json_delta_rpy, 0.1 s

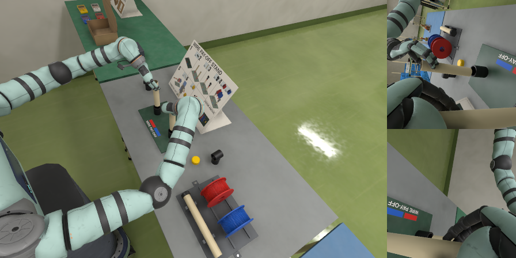R 632 -33 192, 50 32 -81, -55 84 0, 22, tips 12 21 104, 18 56 105, 3 55 105. L 668 139 193, 49 -11 -87, 20 98 -1, 22, tips 13 -21 104, 17 -56 105, 4 -54 105. Base. Camera 260 -496 833, 47 41 -78, 74 -66 9

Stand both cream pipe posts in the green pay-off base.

{"right": {"position": {"x": 0.3, "y": 0.4, "z": -4.0}, "grip": 0.08}, "left": {"position": {"x": 0.6, "y": -0.4, "z": -3.6}, "rotation": {"roll": -0.2, "pitch": 0.7, "yaw": 0.0}, "grip": 0.08}}
